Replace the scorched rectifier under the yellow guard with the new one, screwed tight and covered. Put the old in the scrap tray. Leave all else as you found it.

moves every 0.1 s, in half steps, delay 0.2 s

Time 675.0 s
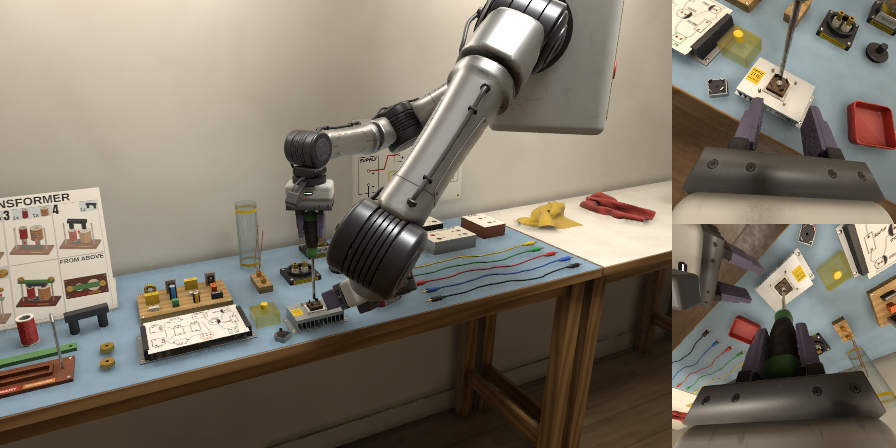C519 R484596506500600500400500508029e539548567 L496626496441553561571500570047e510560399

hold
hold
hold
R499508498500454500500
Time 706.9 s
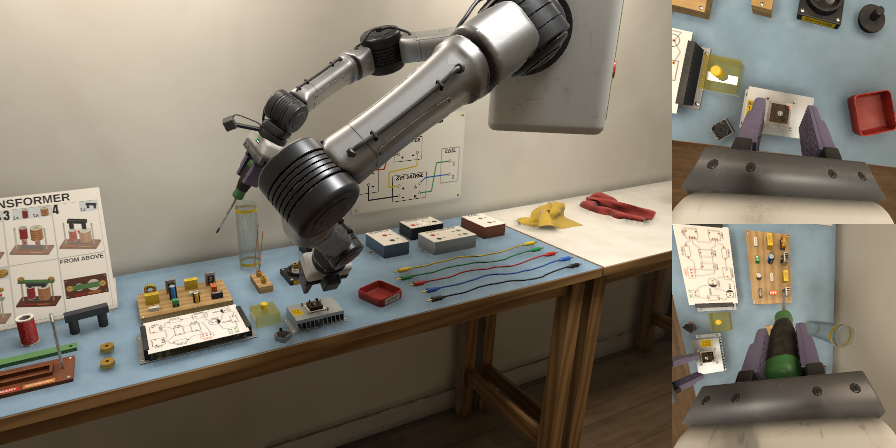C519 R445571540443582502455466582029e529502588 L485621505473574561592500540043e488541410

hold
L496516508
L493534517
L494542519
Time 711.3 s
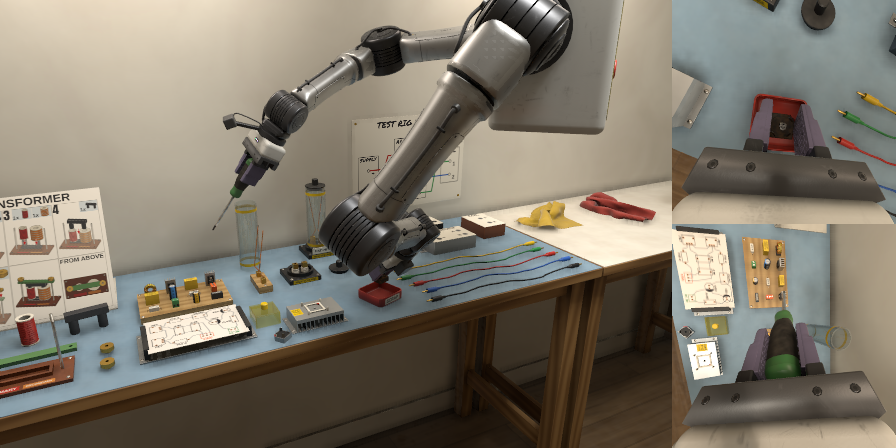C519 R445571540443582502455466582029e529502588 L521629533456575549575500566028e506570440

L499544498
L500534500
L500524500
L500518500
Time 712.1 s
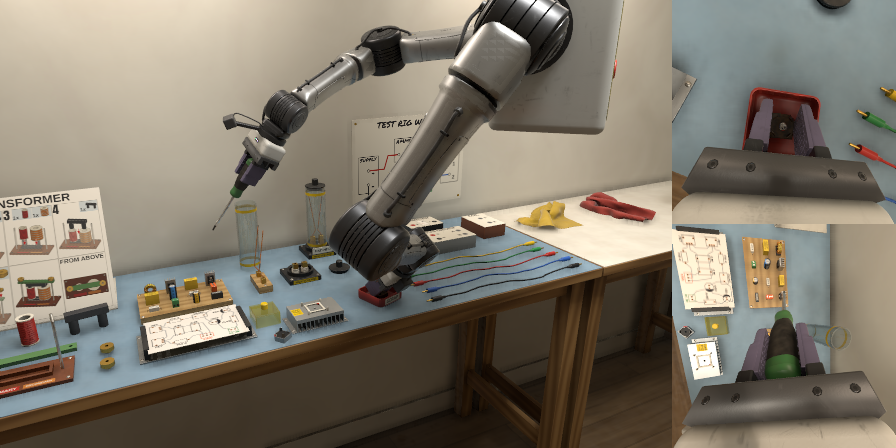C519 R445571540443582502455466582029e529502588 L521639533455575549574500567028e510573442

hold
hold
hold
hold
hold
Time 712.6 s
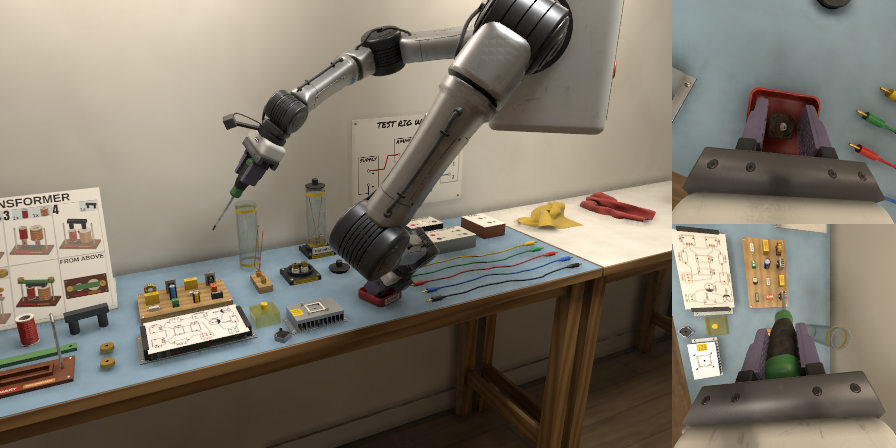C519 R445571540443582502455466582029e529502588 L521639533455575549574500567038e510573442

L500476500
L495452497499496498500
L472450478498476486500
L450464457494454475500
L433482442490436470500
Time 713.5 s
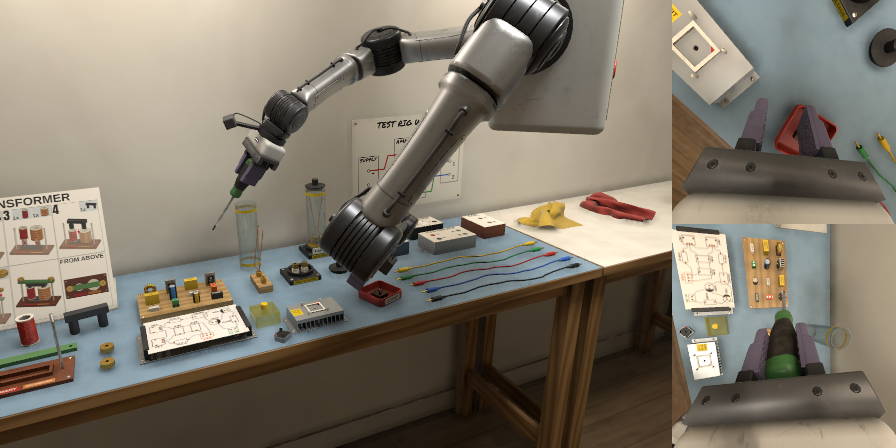C519 R445571540443582502455466582029e529502588 L505629519457588518528494596038e507570433

L422498431484414501500
L423496433484416509500
L421494433482418516500
L423494433480420523500e493498523
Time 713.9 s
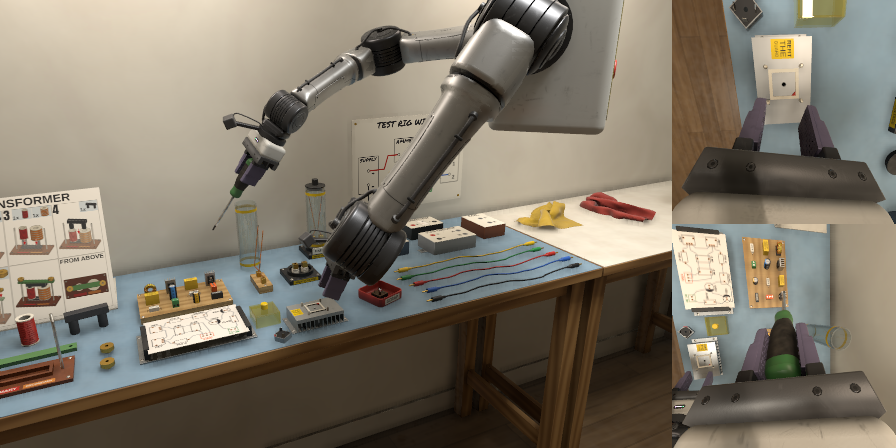C519 R445571540443582502455466582029e529502588 L488629504461590481465504594041e508571433

L427492438482426527503
L439492450483442526500
L459494465487460523500
L480498483492480513500
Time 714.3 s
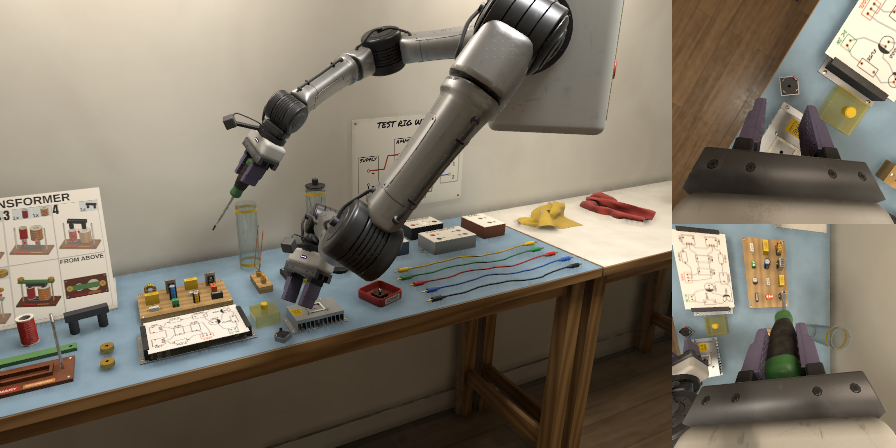C519 R445571540443582502455466582029e529502588 L472627490467579449419505559041e507570438

hold
L498500501
hold
hold
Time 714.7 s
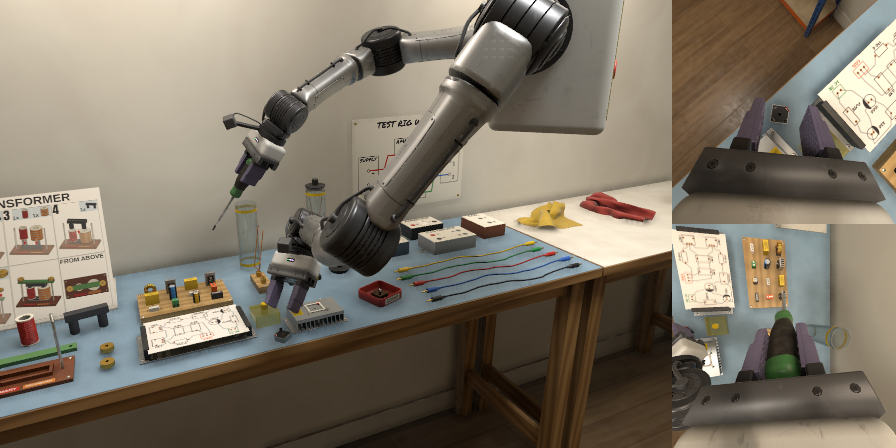C519 R445571540443582502455466582029e529502588 L468627487469574440412500547044e506570440

hold
L495520491
L490540482
L492552484
L494552489
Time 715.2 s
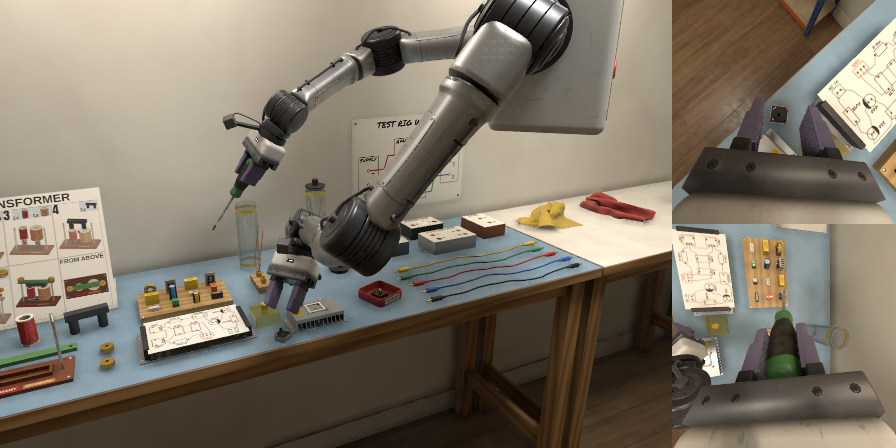C519 R445571540443582502455466582029e529502588 L467630486468574440412500547044e507571439

L498540494
L499524498
L500510500
hold
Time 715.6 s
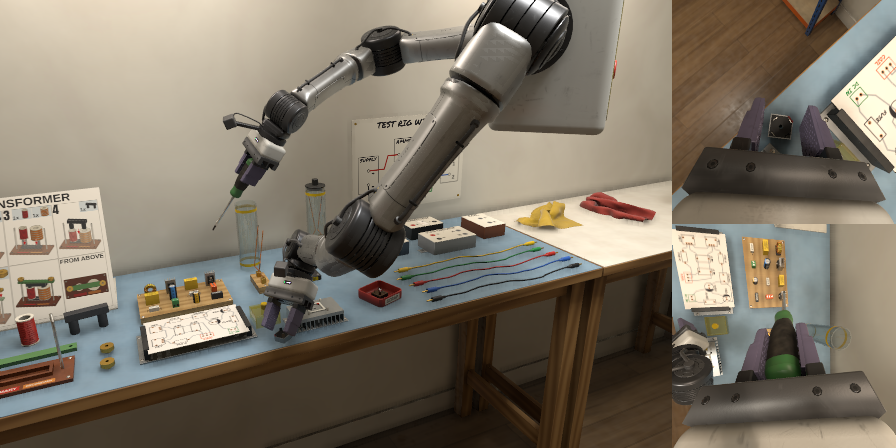C519 R445571540443582502455466582029e529502588 L466640483469574440412501547044e509572442

L500500500
L498500501501500502460
L498500501501500502460
L500500500500500500460
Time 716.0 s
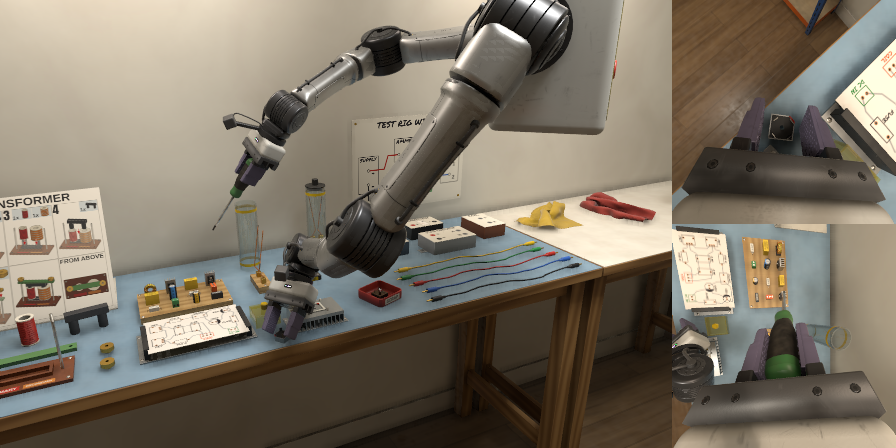C519 R445571540443582502455466582029e529502588 L466640484468574441412500547044e509572442

L500500500500500500460
hold
L500500500
hold
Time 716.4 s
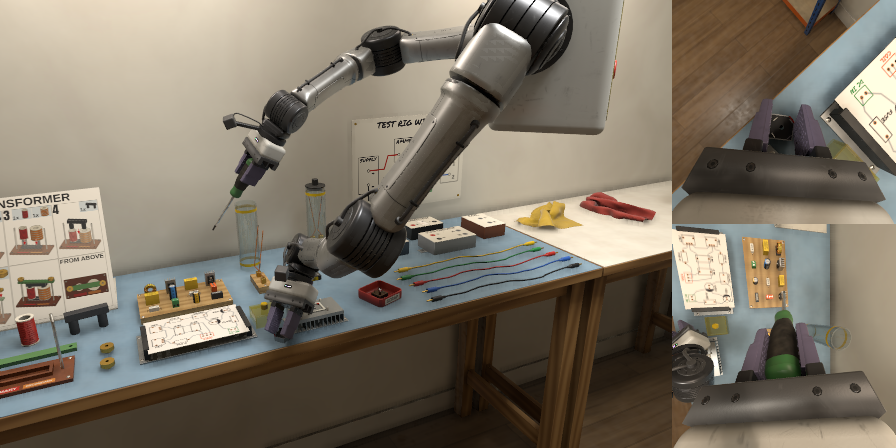C519 R445571540443582502455466582029e529502588 L466640484468574441412500547028e509572442

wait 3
L500472500
L501446502501504497500
L502438508506520485500
L510446518512540473500
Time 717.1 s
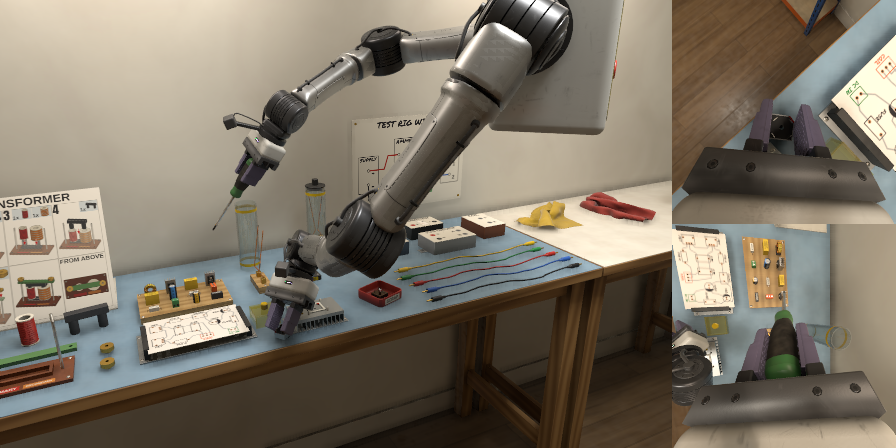C519 R445571540442582502455466582029e529502588 L466633484467575443414501550028e508571439

L517468526516560465500
L521490531519578462500
L524502534521586468500
L524502534524590475500
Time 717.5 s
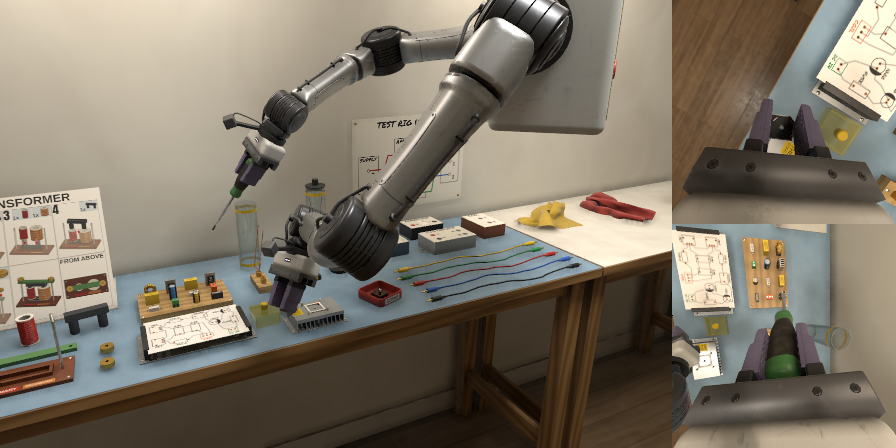C519 R445571540443582502455466582029e529502588 L470627489467588465442511581028e504567428

L524502534522592484500
L522500535523594493500
L523500537523594501500
L525500536524592509500
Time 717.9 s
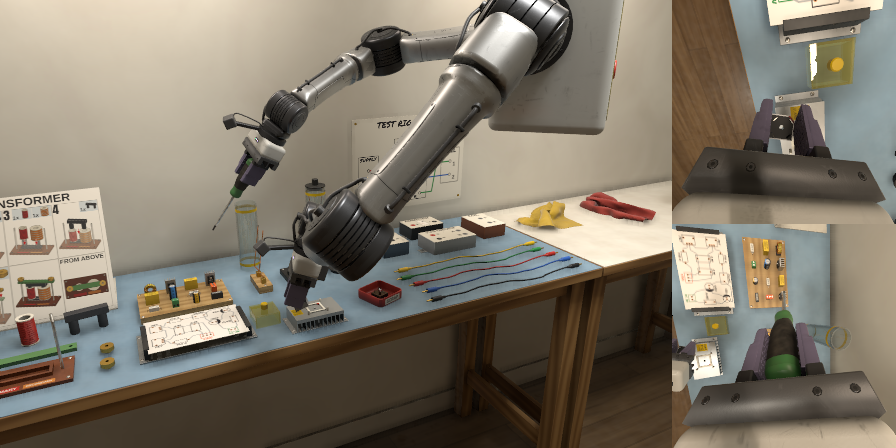C519 R445571540443582502455466582029e529502588 L475627496467595503508500600028e501561417

L525498536526590521500
L522498535526588529500
L523500532524582534500
L520502529523570537500
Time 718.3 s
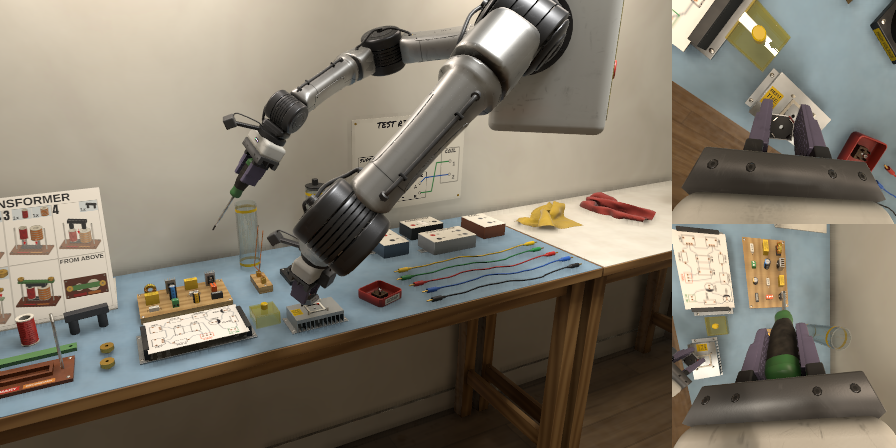C519 R445571540443582502455466582029e529502588 L480627504470586541569490571028e499556410

L513514519518548528500
L508524510509524514500
L504518505504508505500
hold
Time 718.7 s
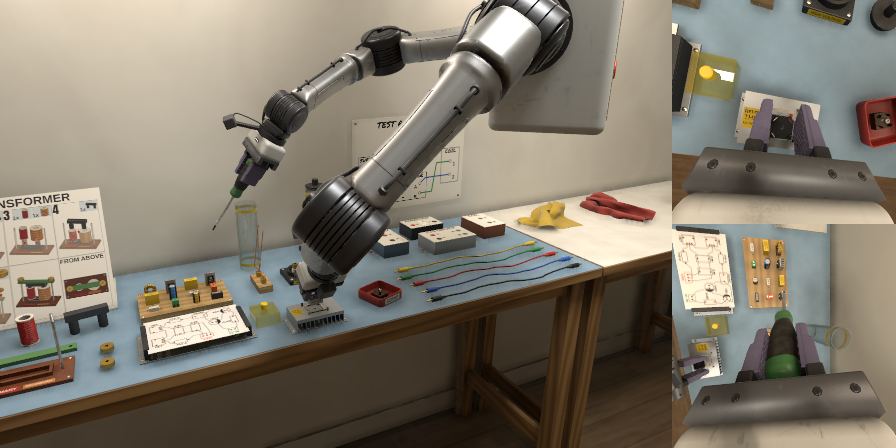C519 R445571540443582502455466582029e529502588 L483630508474574562592499540028e499556408

hold
hold
L498506501
L496510501
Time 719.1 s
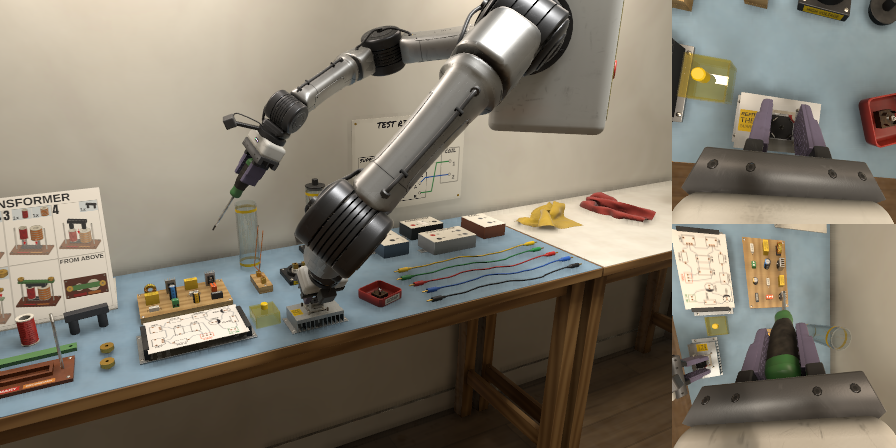C519 R445571540443582502455466582029e529502588 L483631509474574562592500539028e500556409

L498512501
L499510498
L500506500
hold
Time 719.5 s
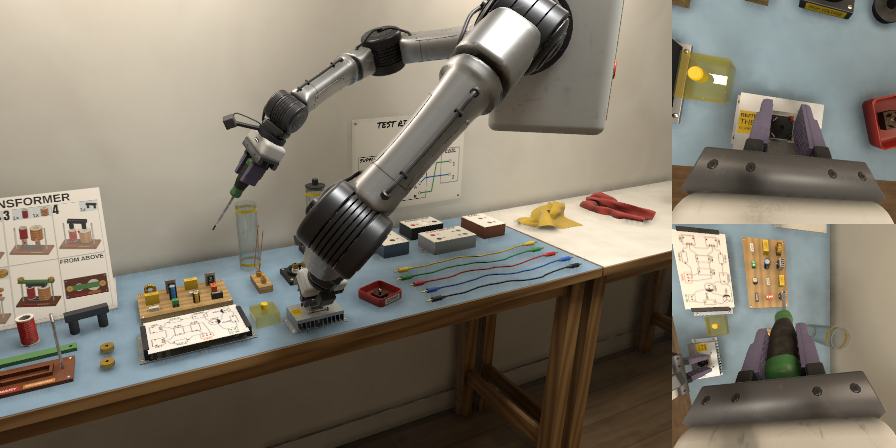C519 R445571540443582502455466582029e529502588 L483633509474574562592500539028e500557409

hold
L500502500500500500510
hold
hold
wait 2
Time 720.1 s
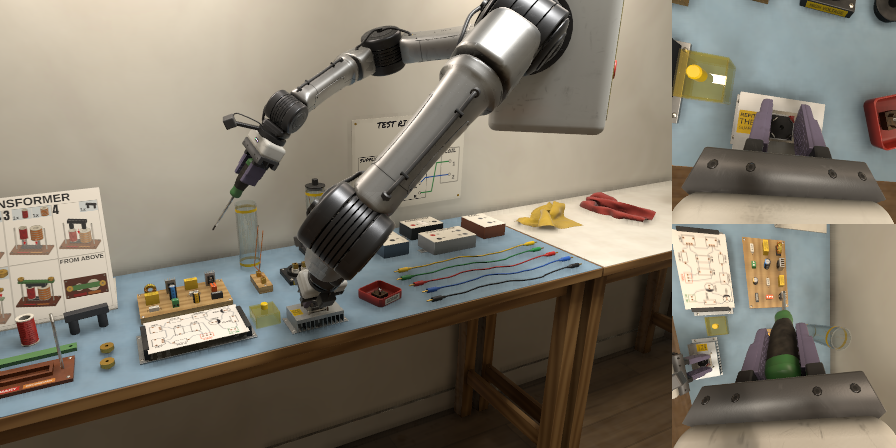C519 R445571540443582502455466582029e529502588 L483633509474574562592500540035e501557410

hold
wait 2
L503476501
L511456507500498500497
L537464522497490499500
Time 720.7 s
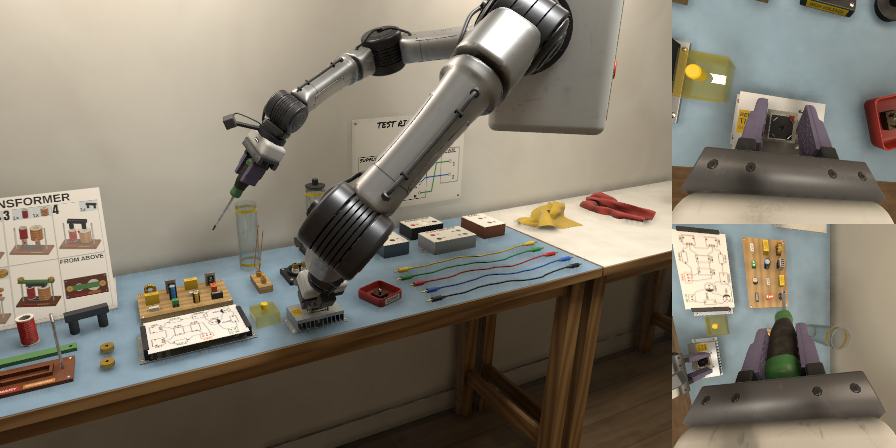C519 R445571540443582502455466582029e529502588 L484631509474574562592499539038e500557409

L568484541497484499500
L588496551497480499496
L586500552498478501496
L584500550500478500500
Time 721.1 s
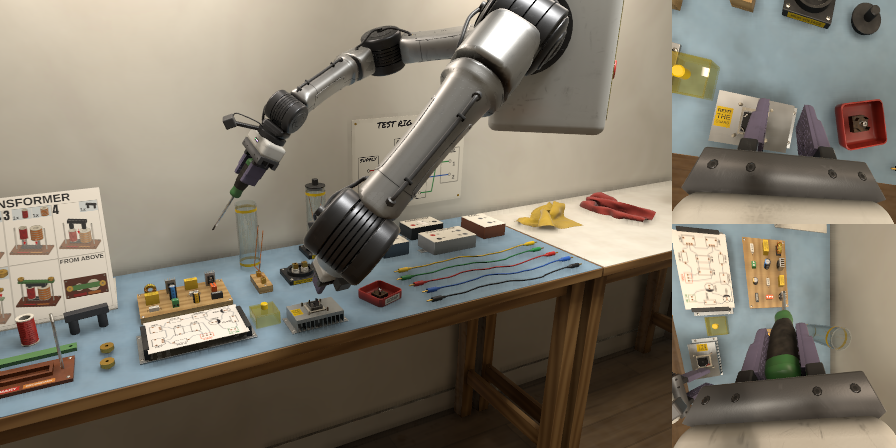C519 R445571540443582502455466582029e529502588 L496626516468575558587500549034e505563413

L586500550500478500500e567562552
L585502548500480500500e571558555
L578506546500482500500
L552516531500486500500
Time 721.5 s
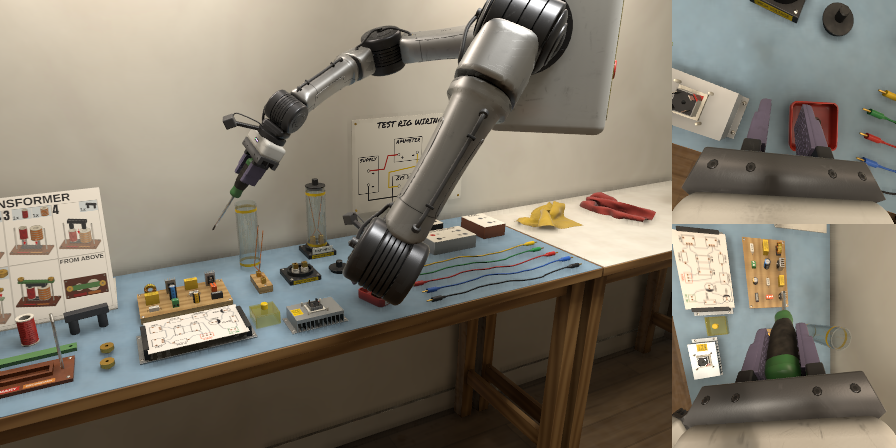C519 R445571540443582502455466582029e529502588 L515626527459575552578500562031e519576424

L526526517500492500497
L510522505
L503508501
hold
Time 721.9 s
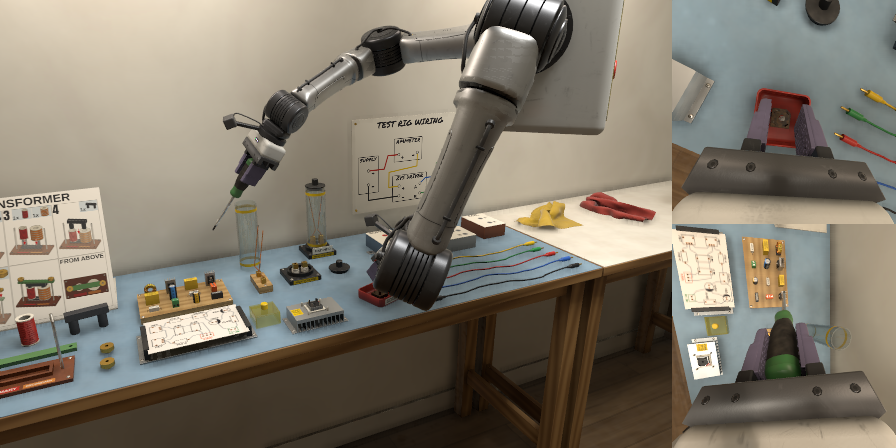C519 R445571540443582502455466582029e529502588 L522631531456575549574500568031e526581430

hold
hold
hold
L496516506500500500492
L491530511500498500500
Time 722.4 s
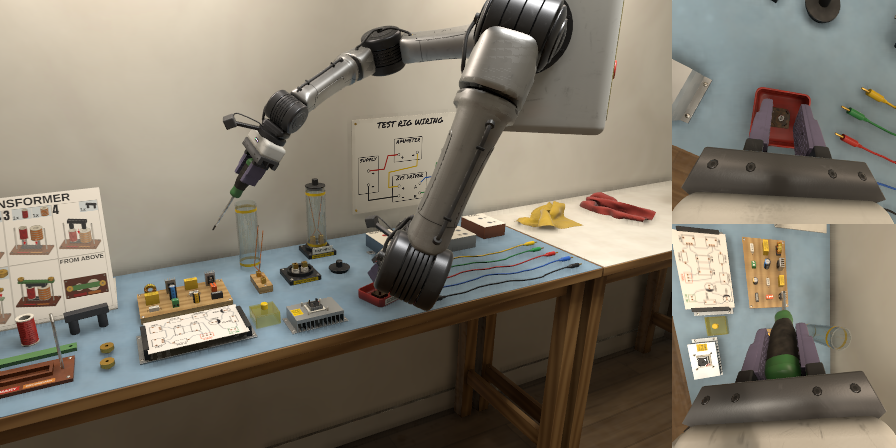C519 R445571540443582502455466582029e529502588 L522631531456575549574500567028e526581430

L493530511
L497522503
L500514500
hold
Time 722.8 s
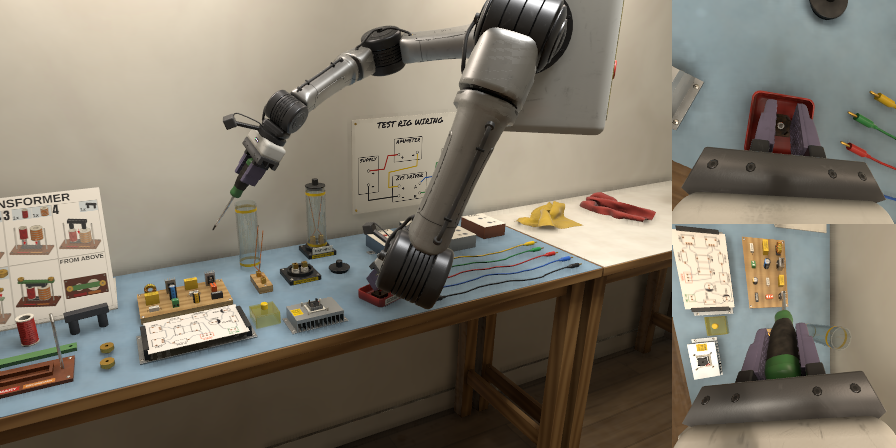C519 R445571540443582502455466582029e529502588 L521637533455575548573500568020e527582433

hold
L502500499500500500480
hold
L500500500
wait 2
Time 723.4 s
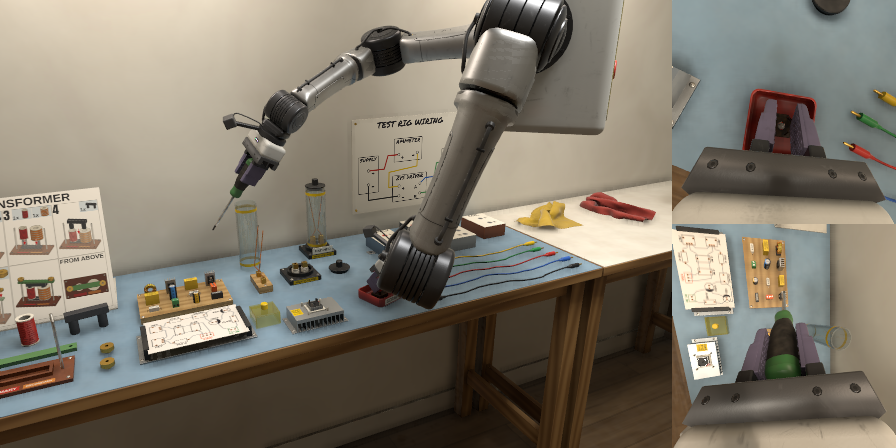C519 R445571540443582502455466582029e529502588 L521637533455575548573500568018e528582433

hold
hold
hold
L500472500
L497446499
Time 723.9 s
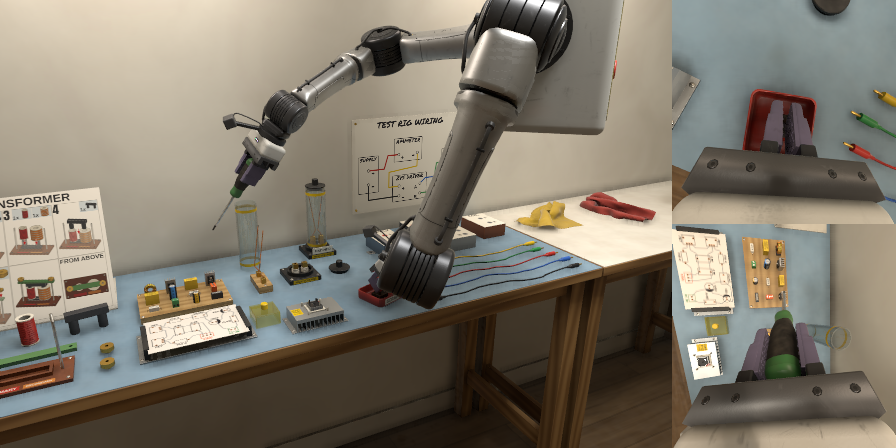C519 R445571540443582502455466582029e529502588 L521637533455575548573500568008e528582433

L490430495500502500500
L477432487500506500500
L450454468498512501500
L423480452498520501500
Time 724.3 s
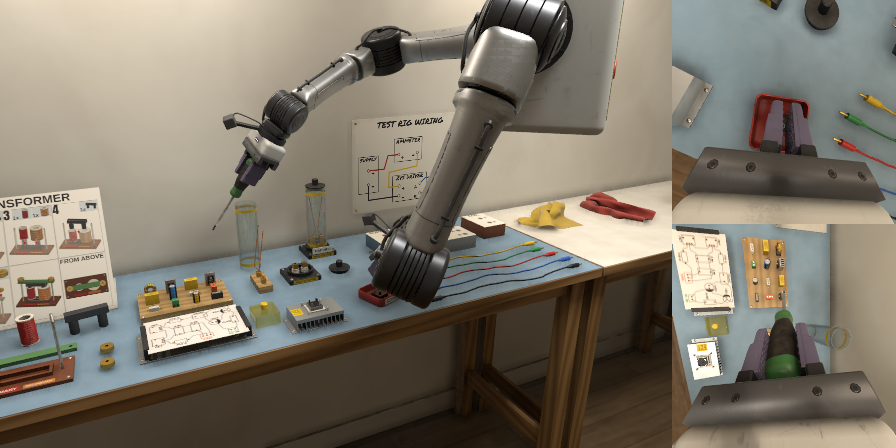C519 R445571540443582502455466582029e529502588 L520625532456575549574500567008e522579429

L409494441500524500500
L408500438499524498500
L410500439500524500500
L412502443502524499500
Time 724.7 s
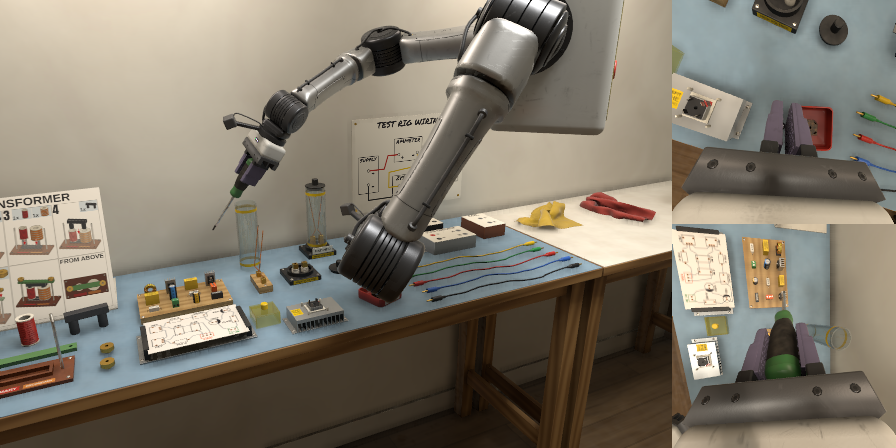C519 R445571540442582502455466582029e529502588 L503621522464576554583500555008e508567416

L422508450502520499500
L441518462500514500500
L470526480500508500500
L492526494
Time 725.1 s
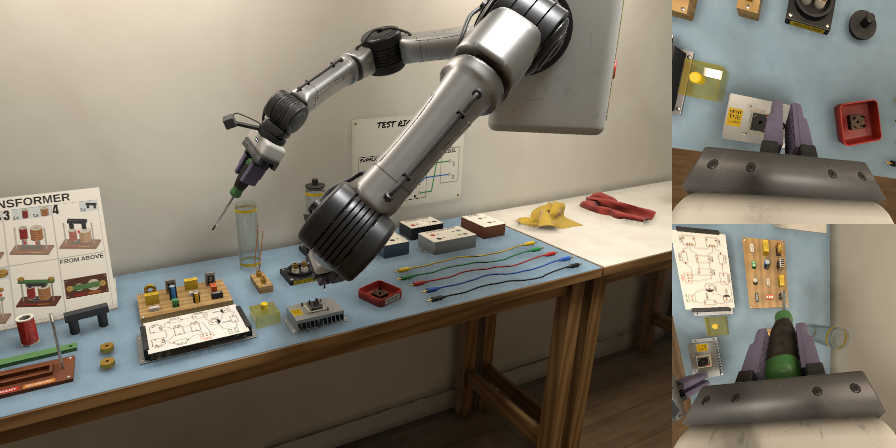C519 R445571540442582502455466582029e529502588 L486622510473575560591500542008e499554407

L502516499
hold
hold
hold
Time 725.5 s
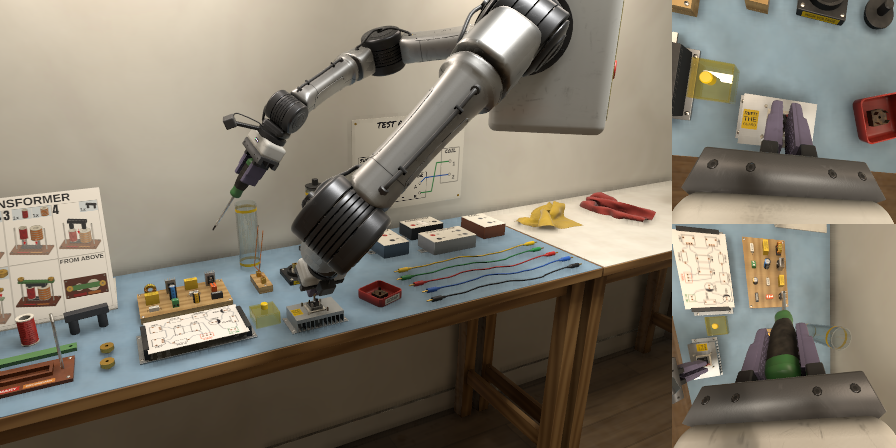C519 R445571540443582502455466582029e529502588 L483627508474575561592499539008e499555408

L498504501
L498508501
L498508501
L500506500
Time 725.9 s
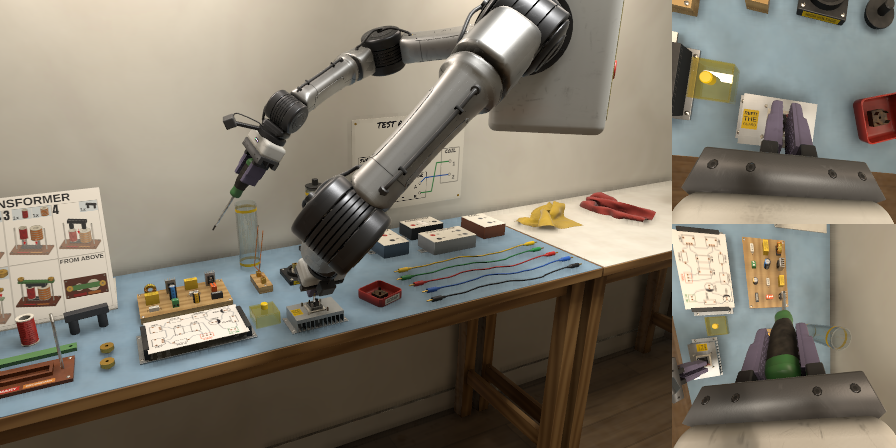C519 R445571540443582502455466582029e529502588 L483627508474575561592500539008e499555408

hold
hold
L502496499
L503490501
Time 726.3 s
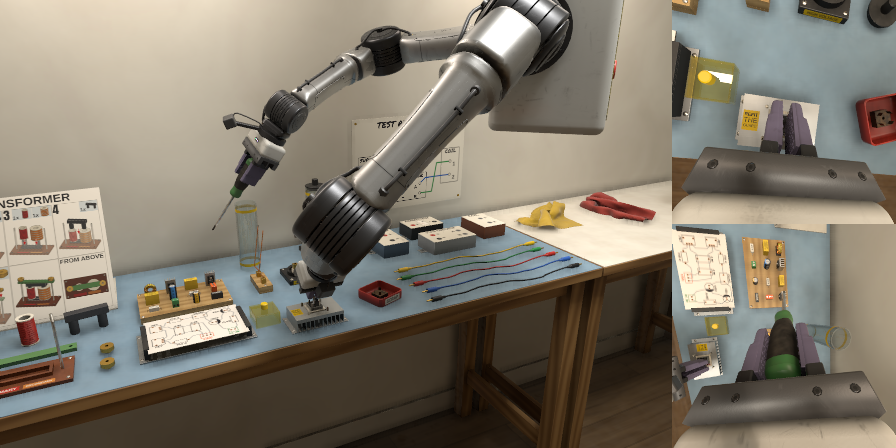C519 R445571540443582502455466582029e529502588 L483628509474575561592500539008e499555408

hold
hold
L500504500
L500506500
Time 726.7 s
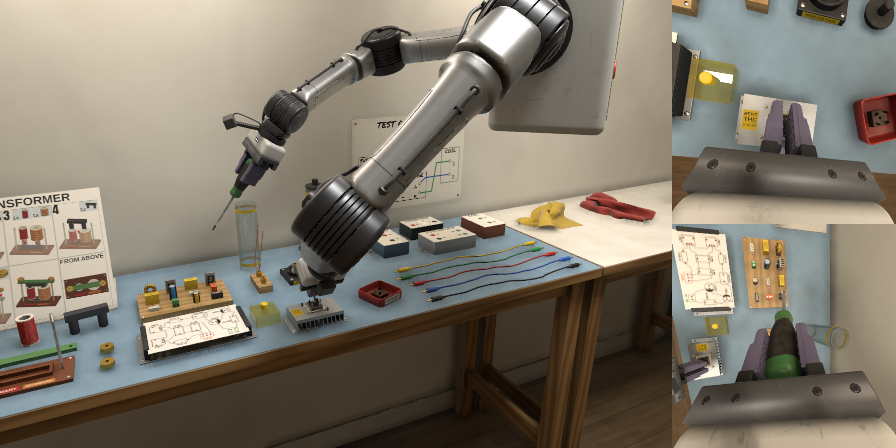C519 R445571540443582502455466582029e529502588 L483627509474575561592500539008e499555408

L500508500
L500506500
L500504500
hold
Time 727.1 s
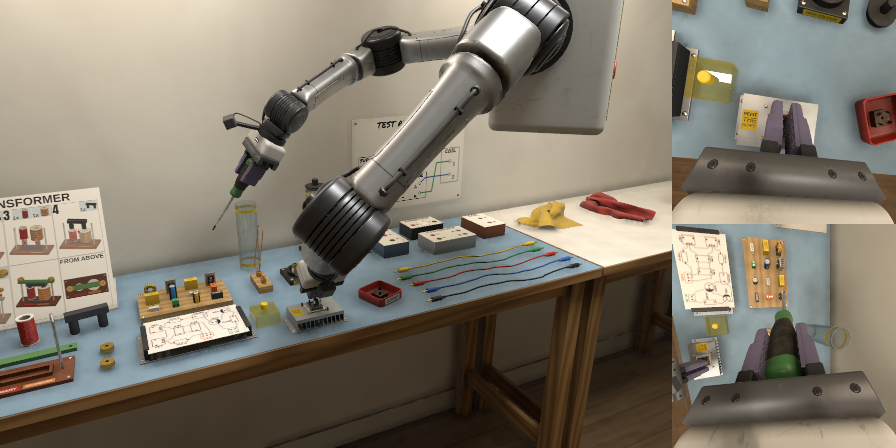C519 R445571540443582502455466582029e529502588 L483628509474575561592500539008e499555408

hold
hold
L500508500
L500514500
L500512500
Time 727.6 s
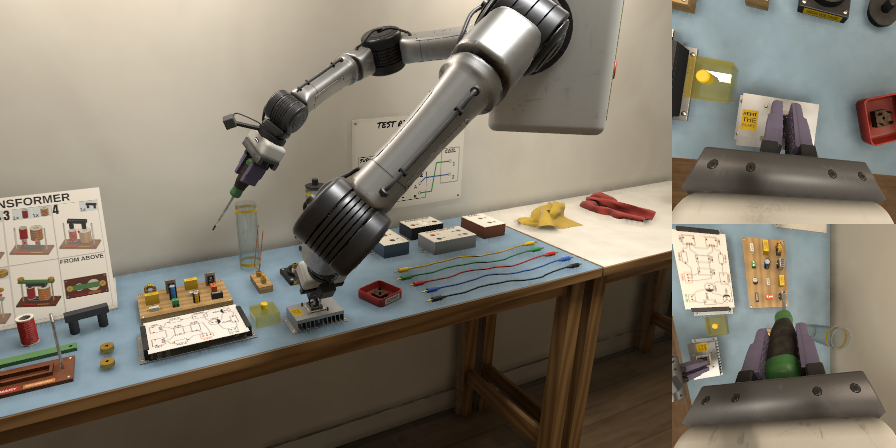C519 R445571540443582502455466582029e529502588 L483629509474575561592500539008e499556408

hold
hold
hold
L500500500500500500510
L500500500500500500509
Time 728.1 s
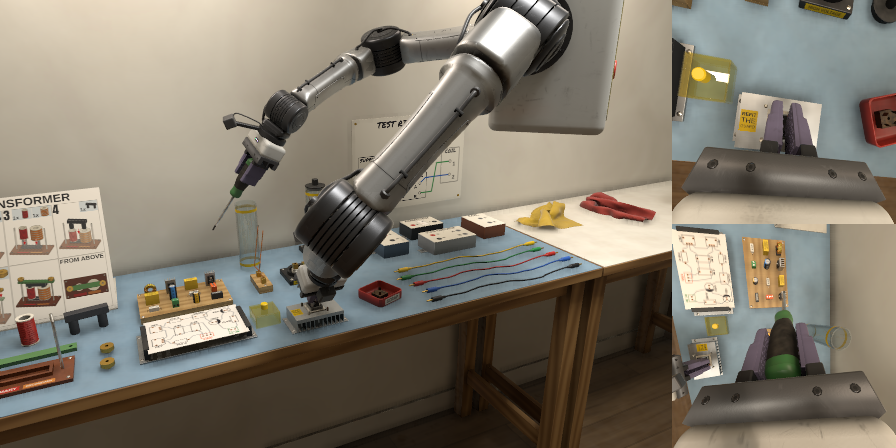C519 R445571540443582502455466582029e529502588 L483631509474575561592500539008e500556409

hold
hold
hold
hold
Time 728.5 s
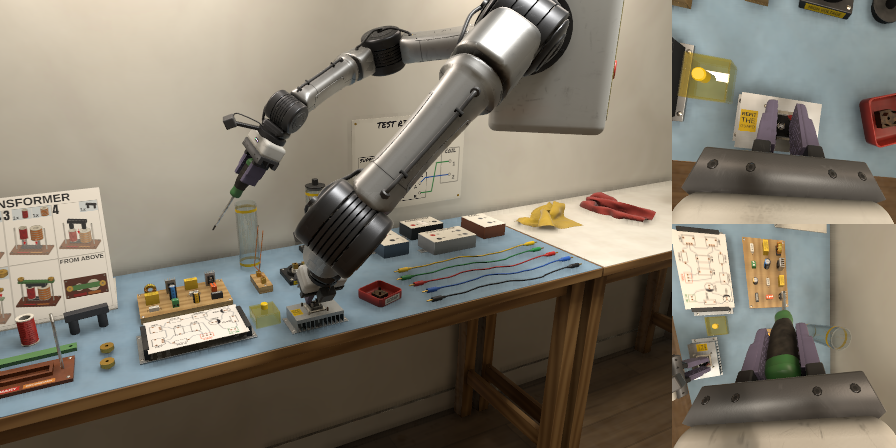C519 R445571540443582502455466582029e529502588 L483631509474575561592500539017e500556409

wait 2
R519504481497506491500 L508480493503494503505e520510479
R541512463492512482500 L518464484509484508521e539518460
R555516450490514476500 L534476468514472512500e570532450
R559516449491516473500 L542492461522464516500
R566516445491518472500 L547502457525462519523
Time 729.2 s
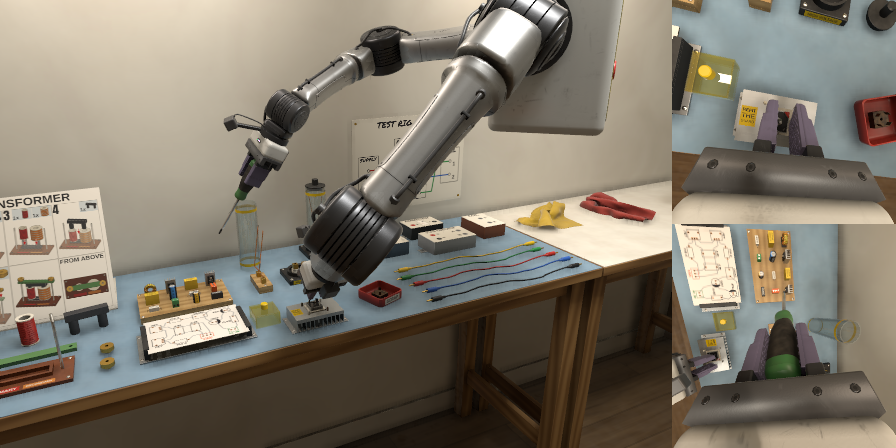C519 R451573535450587502457473586029e529503586 L486626506467572561588501547019e508560402

R574520438489520468500e489508474 L541504459525466517500
R577520435491522465500e487510466 L530500471521476512500
R577518428494524464500 L514500485511488507500
R578520430495524466500
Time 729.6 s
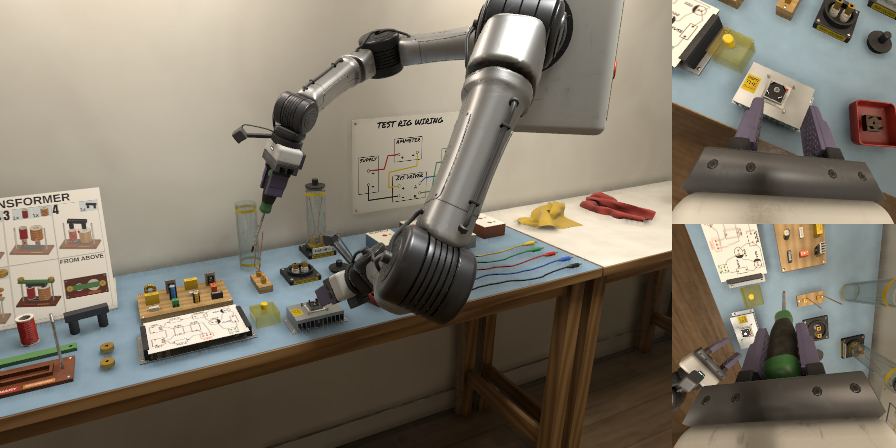C519 R466576522471596501465489593029e527504581 L495626498444556561574500568047e532570394

R572524436496522468500 L498500501
R554532453498516473500
R529538474498508486500
R511534494
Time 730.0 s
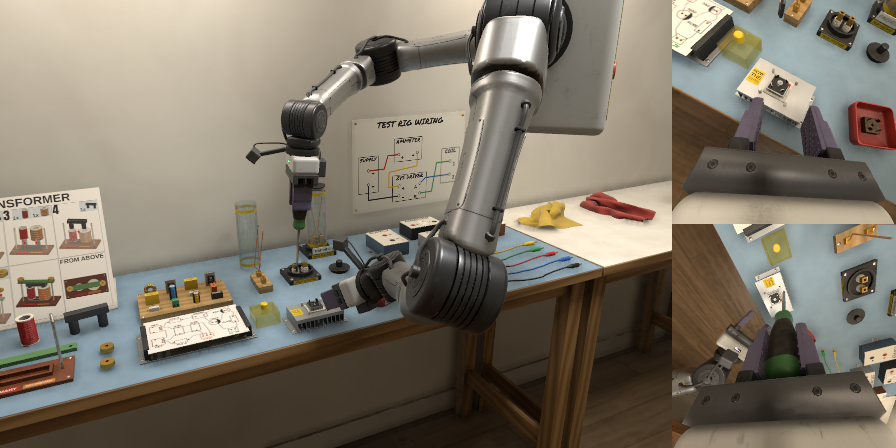C519 R482581508496600500480499598029e525511572 L496626496441553561571500570047e533570393

R503518501
hold
hold
hold
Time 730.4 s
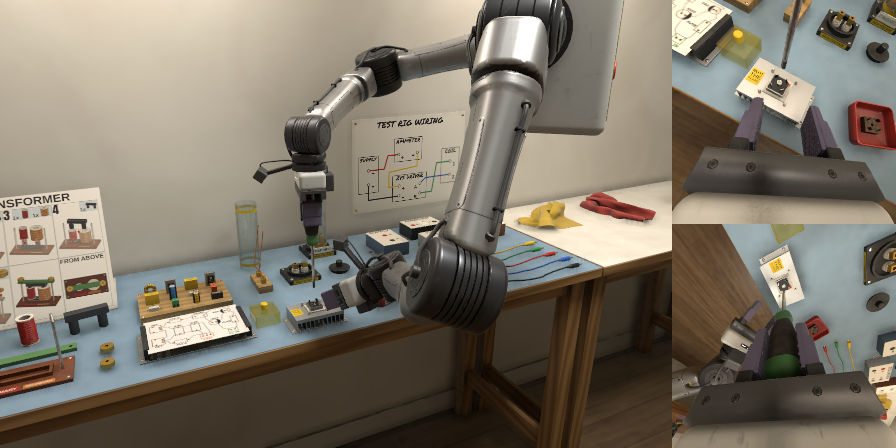C519 R484587506500600500482500598029e525514572 L496626496441553561572500570047e533570393

R500518500
R500534500e498514486
R500536500
R498526501500500500500
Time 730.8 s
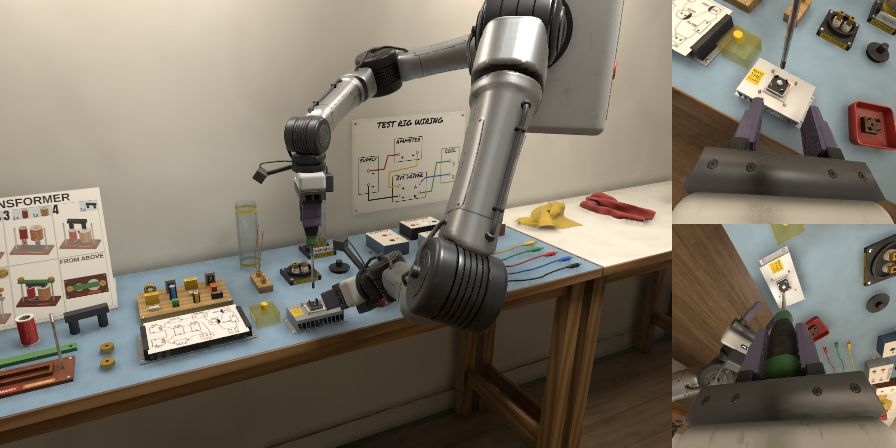C519 R484590506500600500482500598029e525516570 L496626496441553561572500570047e533570393

R500520500
R499516498
hold
hold
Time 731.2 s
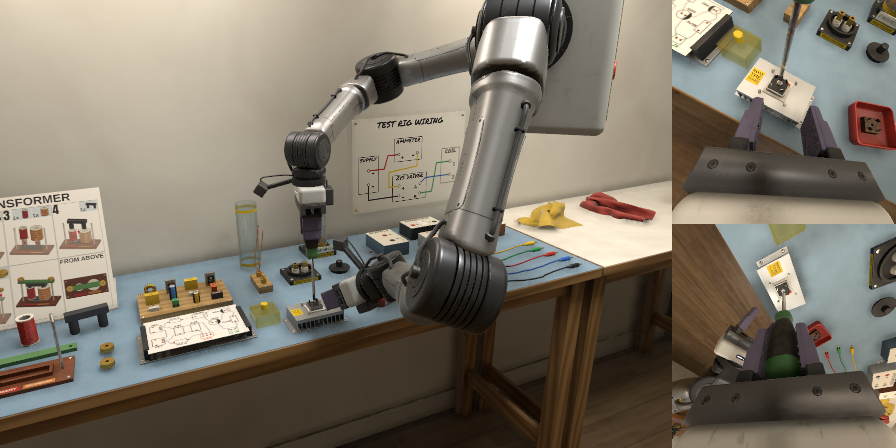C519 R484595506500600500482500598029e526518569 L496626496441553561572500570047e533570393

hold
R502506499501546502500
R503506501501592502500
R499506503500610500500e506512504
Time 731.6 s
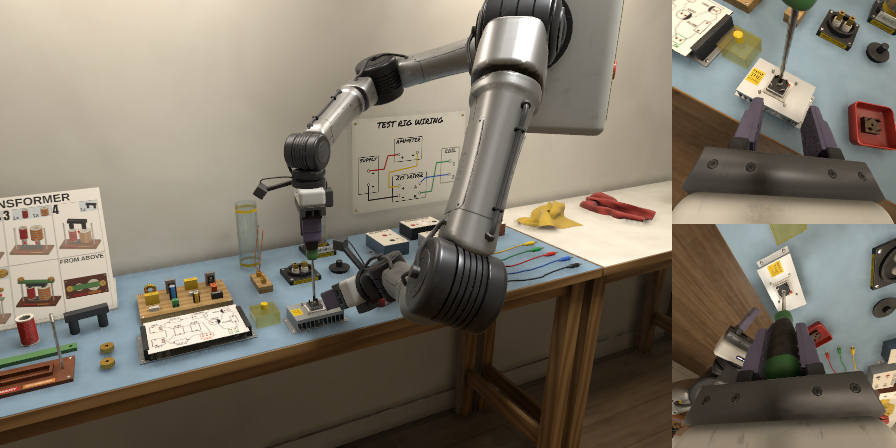C519 R484595506500600500486500599029e526519569 L496626496441553561572500570047e533570393

R499506503500612500500
R503506501501614502500
R503506501501612502500e506514506
R501506504498612501500
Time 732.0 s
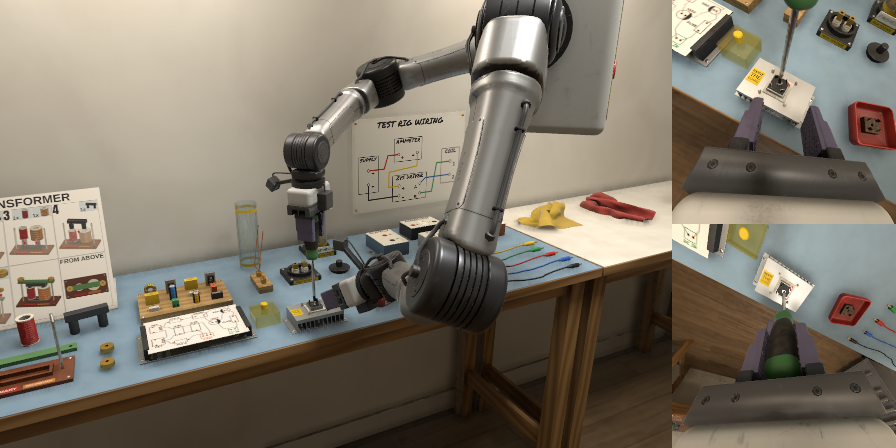C519 R484595506501600500562499579029e527522570 L496626496441553561572500570047e533570394

R500506500500612500500
R502506499501612502500e505516503
R502506499501612502500
R501504502498612501500
